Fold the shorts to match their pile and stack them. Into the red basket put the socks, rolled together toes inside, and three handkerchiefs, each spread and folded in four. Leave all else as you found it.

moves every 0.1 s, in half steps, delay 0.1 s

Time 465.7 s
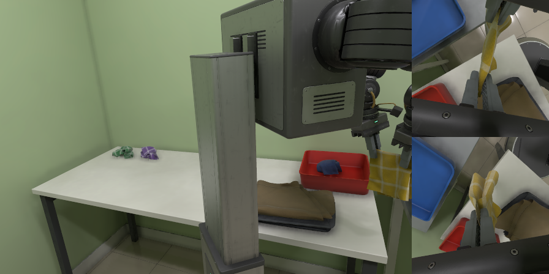C517 R639595442504597525410514459003e664514372 L630595462521597486410514459008e619505528

B505501518
B505501517
B505501517
B505501517
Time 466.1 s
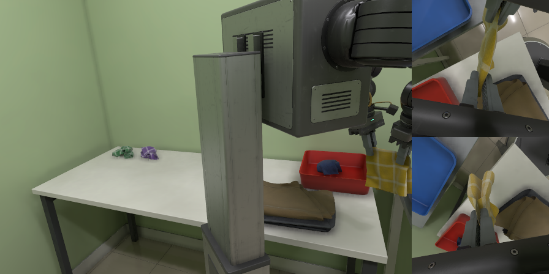C517 R640595449502597525412514454003e669514382 L630595469522597488412514454009e615505534

B504501516
B504501515
B504501515
B504501514
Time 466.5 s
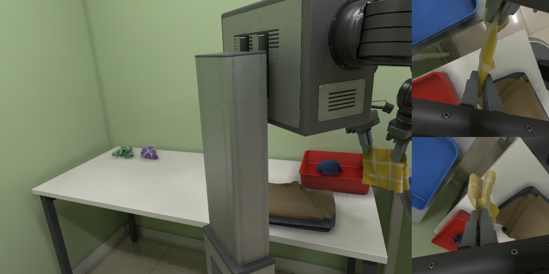C517 R641595453501597525414514450003e672514387 L630595473522597488414514450009e612505537

B503501512
B503501510
B503501509
B502501509
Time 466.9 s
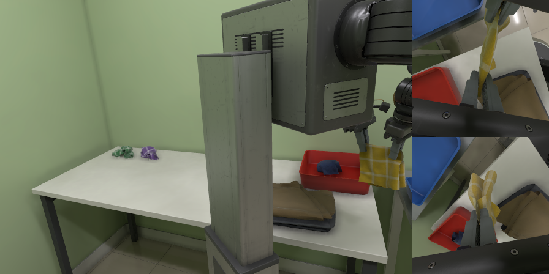C517 R641595458500597525416514447003e675514393 L629595477522597489416514447009e609505541

B501501507
B501501506
hold
B501501502
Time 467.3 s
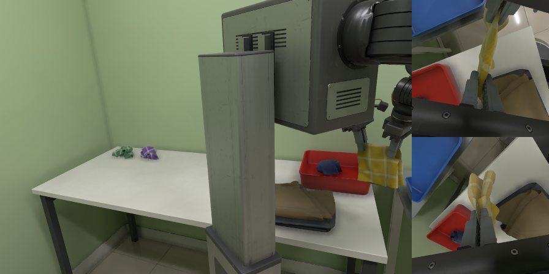C517 R641595460500597525417514445003e676514396 L629595479523597490417514445009e608505542

hold
hold
hold
hold
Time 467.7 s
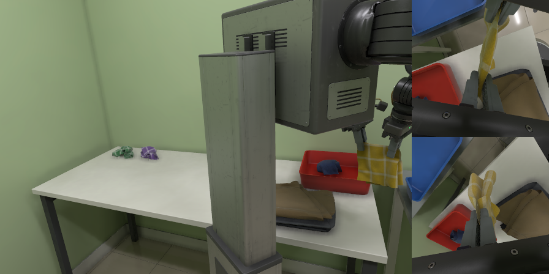C517 R641595460500597525417514445003e676514396 L629595479523597490417514445009e608505543

B500500500
hold
hold
hold
hold
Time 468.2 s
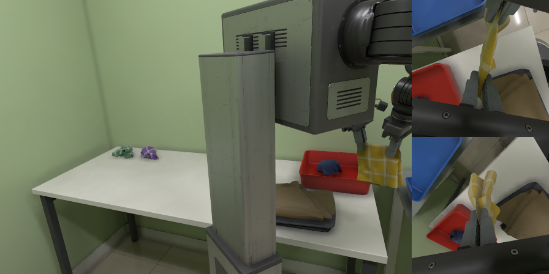C517 R641595460500597525417514445003e676514396 L629595479523597490417514445009e608505543

hold
hold
hold
hold
hold
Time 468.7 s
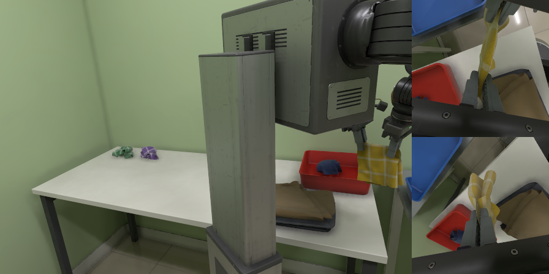C517 R641595460500597525417514445003e676514396 L629595479523597490417514445009e608505543

hold
hold
hold
hold
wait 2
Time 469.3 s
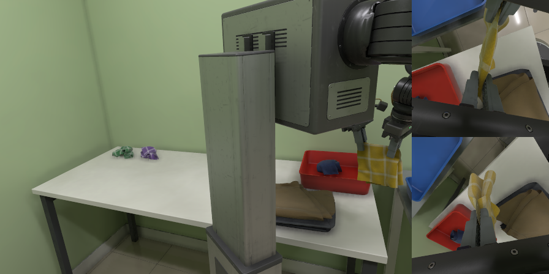C517 R641595460500597525417514445003e676514396 L629595479523597490417514445009e608505543

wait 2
B500500505
B500500517
B500500534
R498500504 L498500504 B500500549
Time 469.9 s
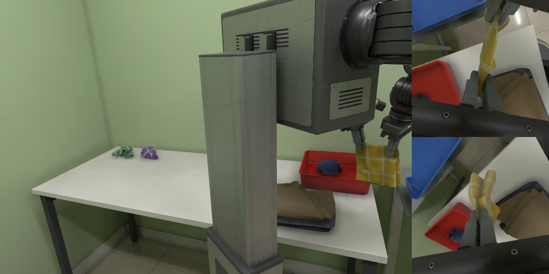C517 R640595464498597525420514442003e677514402 L626595483523597491420514442009e602505546

B500500560
R497500505 L497500505 B500500569
B500500574
B499500575
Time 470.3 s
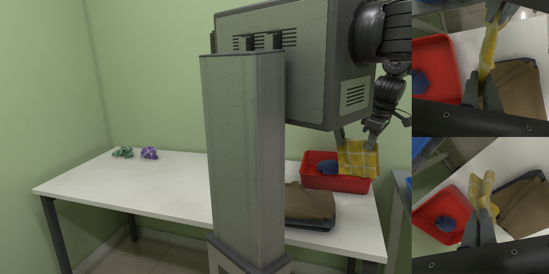C517 R632595481494597524431514429003e679514421 L616595497524597495431514429009e586505553

R499498498 B499500571
B499500564
B500500554
B499500541
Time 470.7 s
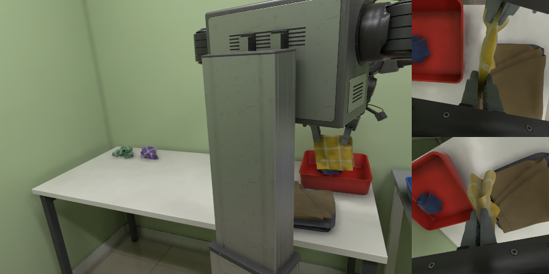C517 R617595499490597522447514416003e676514455 L598595511525597500447514416009e553505560

R503500497 B499500525
hold
R503500495 L503498495
hold
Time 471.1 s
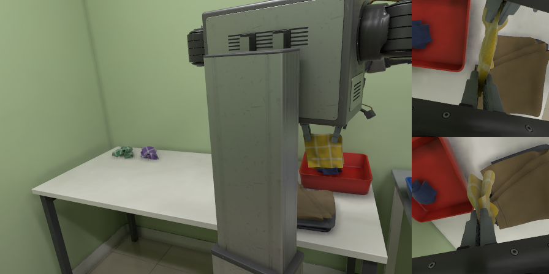C517 R614595502489597522451514414003e675514461 L594595514525597501451514414009e547505560

L502500499
hold
hold
hold
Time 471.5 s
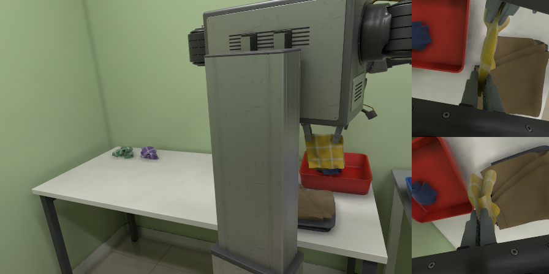C517 R614595502488597522451514414003e675514460 L595595513525597501451514414009e548505560

hold
hold
hold
hold
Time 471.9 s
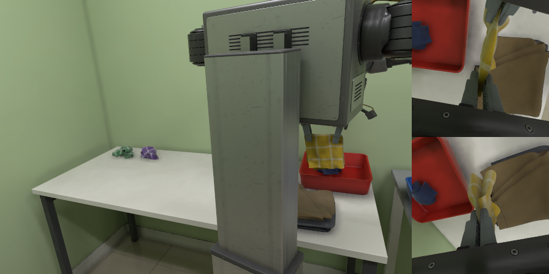C517 R614595502488597522451514414003e675514460 L595595513525597501451514414009e548505560

hold
hold
hold
hold
R522490505500496500500 L521490503500496500500
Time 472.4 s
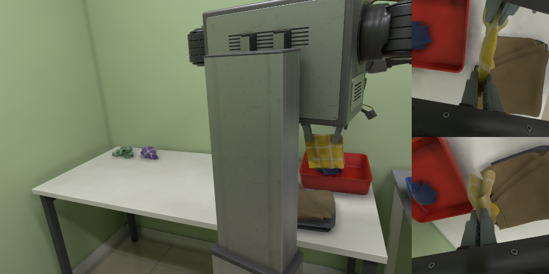C517 R614595502488597522451514414003e675514460 L595595513525597501451514414009e548505560

R545482510499494498500 L542482507501494502500
R561476514499492498500 L556476508501492502500
R563478513499492498500 L558476506501492502500
R561476514502492499500 L558476506501490502500
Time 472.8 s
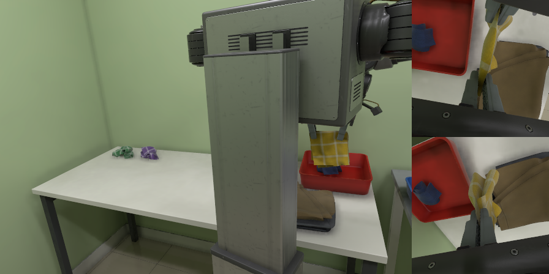C517 R621592504488597521454513412003e678511456 L601592514524597502454514412009e551503558

R556476513500494497500 L552478509501492502500
R533484509 L532484507
R514492504 L513492503502498499500
R500500500500498500500
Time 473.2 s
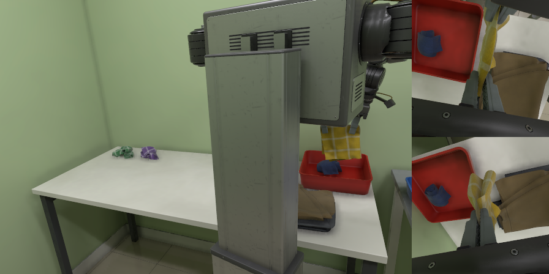C517 R632588506489597521458514410003e682507451 L611588516523597504458514410009e557499554

L497500500
hold
hold
hold
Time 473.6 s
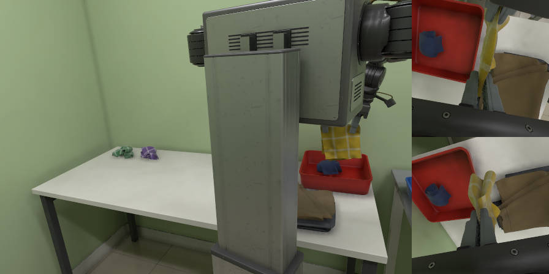C517 R632588506488597521459514410003e682507451 L611588516523597505458514410009e557499554

R500506500e500504500 L500506500e500504500
R500520500e500516500 L500520500e499516498
R500536500e500532500 L500536500e500532497
R500548500e500548500 L498550501e500548500
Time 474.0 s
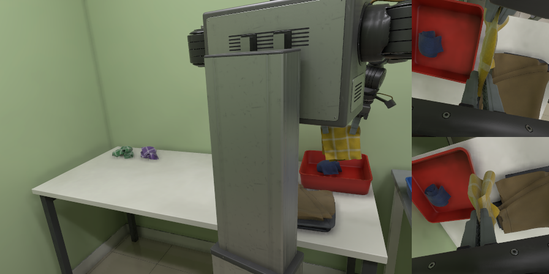C517 R632589506488597521459514410003e682508451 L611589516523597505458514410009e557500554

R500558500e500556500 L500558500e500558500
R500558500e500556500 L500558500e500556500
R500554500e500552500 L500552500e500552500
R500548500e500548500 L500548500e498548501
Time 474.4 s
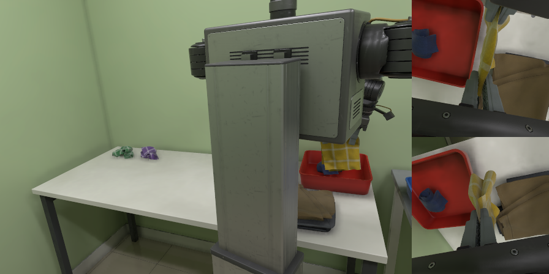C517 R632602506488597520459514410003e682521451 L611602516523597505458514410009e557513554

R500544500e500546500 L499544498e498546501
R500542500e500544500 L500544500e500544500
R500544500e500546500 L500544500e500544500
R500544500e500546500 L500544500e500544500
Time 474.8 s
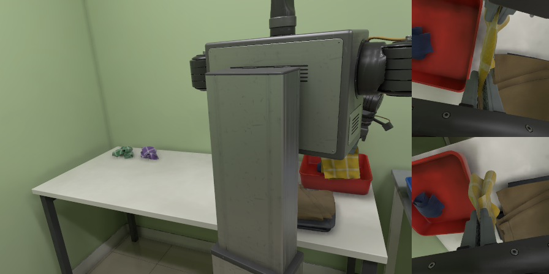C517 R632610506488597521459514410003e682528451 L611610516523597505458514410009e557520554

R500540500e500540500 L500538500e499540498
R499528498e500532500 L498528501e499530498
R499514498 L497514500e498516501
hold
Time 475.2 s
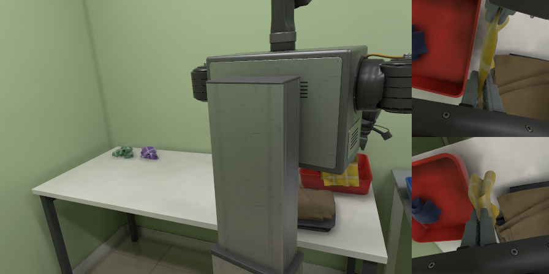C517 R632618506488597521459514410003e682537451 L611618516523597505459514410009e557529554

hold
L500502500
hold
hold
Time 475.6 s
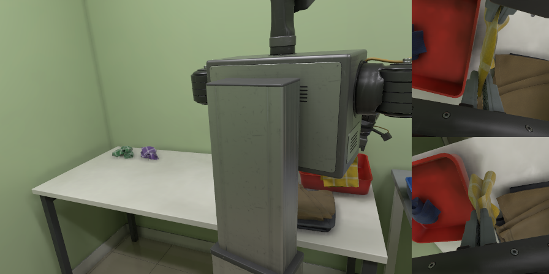C517 R632618506488597521459514410003e682537451 L611618516523597505458514410009e557528554

R500500500
R502500506 L501502504
R508504519 L507504518
R513508531 L514508532498500501500
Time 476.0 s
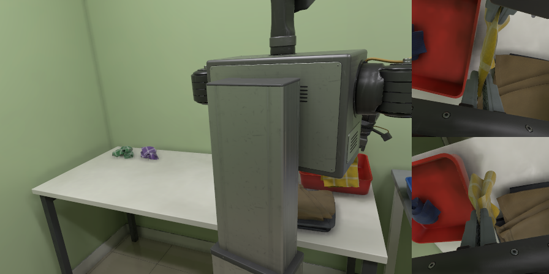C517 R632618507488597521459514410003e682537452 L611618516523597505458514410009e556529554

R517510538 L518510540
R518508540 L518510540
R517508538 L517508538
R517512536 L515512537
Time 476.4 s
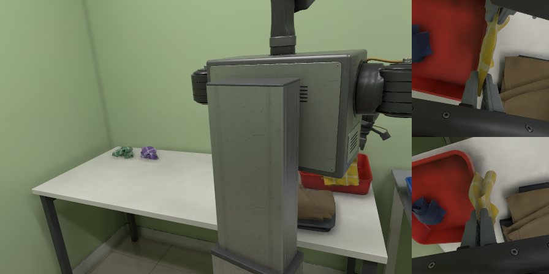C517 R635620513488597520459514410003e680538454 L614620523522597504458513410009e555530556

R515520534500500500500 L515520534
R515528534497500500500 L514528532498500501500
R515532534 L514532532
R513528528498500501500 L513528528497500500500
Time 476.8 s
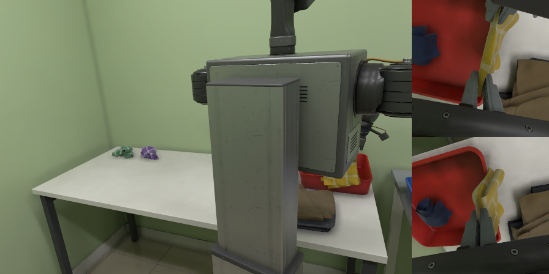C517 R638624521488597519459512410003e677540459 L618624530522598503458512410009e554534556

R507516515 L509518516
R503504503
hold
hold
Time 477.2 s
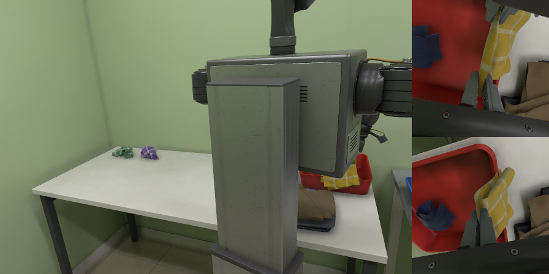C517 R640627524487597519459512410003e676542459 L619627534522598502458512410009e553536557

R500500500
hold
hold
hold
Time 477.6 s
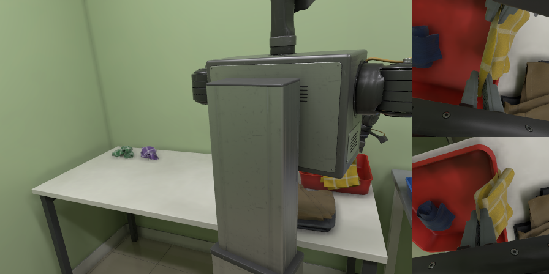C517 R640627524487597519458512410003e676542459 L619627533522597502458512410009e553536557

hold
hold
R502510506 L502508506
R506520513 L506518513
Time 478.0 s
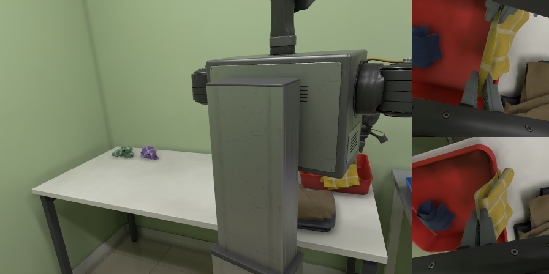C517 R640627524487597519458512410003e676542459 L619627533522597502458512410009e553536557

R509526516 L507526518
R509526516 L507526518
R509524516 L506526516
R507524518 L506526516
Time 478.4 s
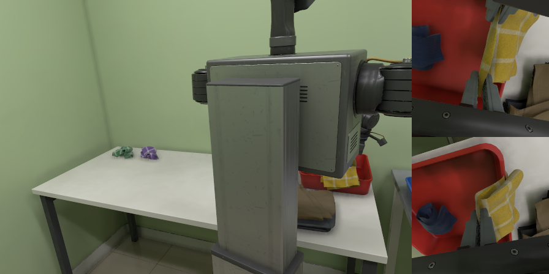C517 R641632527487597518459512410003e673545462 L620632537522598502458512410009e554540556

R507524515 L506524516
R506526513 L506526513e508510494
R506528513497500500500 L506526513498498501500
R507526515 L507526515
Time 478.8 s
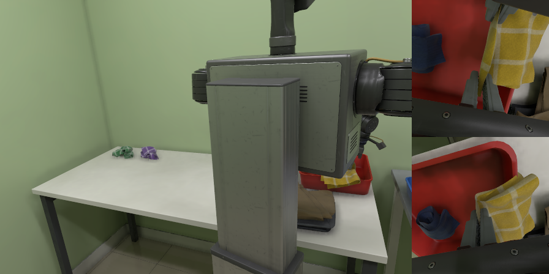C517 R642636530487597519459512410003e671547463 L622637539522598502458511410009e554542555

R506526513 L506526513498500501500
R506526513 L506526513
R506526513498500501500 L506526513498500501500
R507524515 L506524513
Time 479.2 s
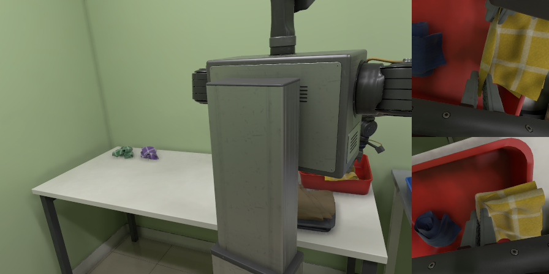C517 R644642532487598517458510410003e668550466 L623642542521598501458510410009e556545554

R507522515 L507522515
R506522513 L506522516499500498500
R506522513498500501500 L504524515497500500500
R507522515 L506524513
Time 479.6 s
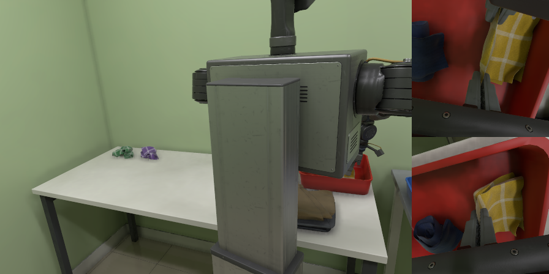C517 R645647536486598516458509410003e662554470 L624647545521598500458509410003e557549552

R510520518497500500500 L510520518498500501500
R510520521 L510518521
R509518524497500500500 L511516525498500501500
R511518522 L511516522
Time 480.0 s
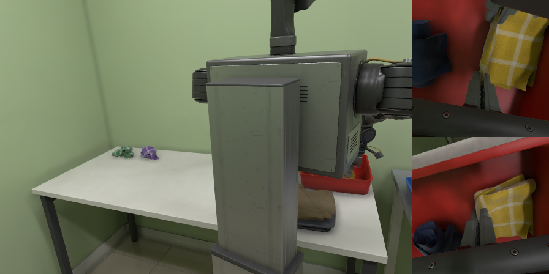C517 R647651539486598515458508409003e655556475 L626651549520598499458507409003e559552549

R507510515 L507510515
R504504507500500500500
L500500500
hold
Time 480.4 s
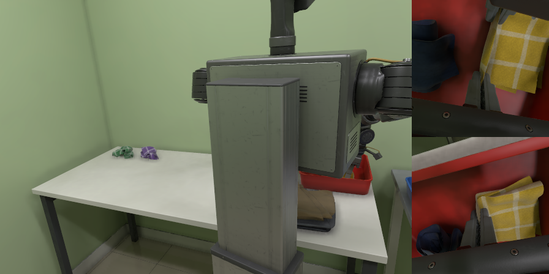C517 R648653542486598514458507409003e650557477 L627653552520598498458507409003e561553547

hold
hold
R503504503502500499500 L501504504
R505508509503500497500 L505508509502500499500
R506510510503500495500 L506512510504500499500
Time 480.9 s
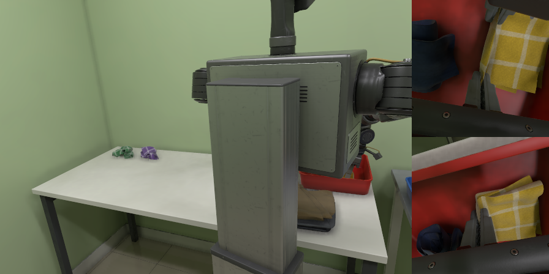C517 R648653542486598514458507409003e650558477 L627653552520598498458507409003e561553547

R505510512503500495500 L505512512506500498500
R504506507 L502506509
L501502504
hold
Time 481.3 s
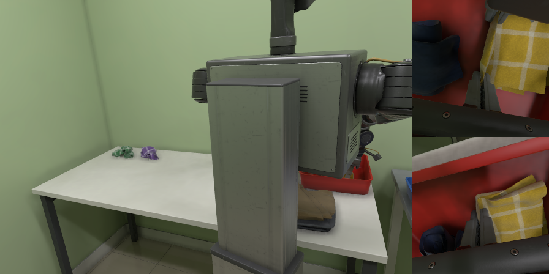C517 R649655544488598516458510410003e647559478 L628655554521598501458510410003e561555546

R500500500
hold
R501500502502500499521 L498498501502500499521
R500496503 L500494503
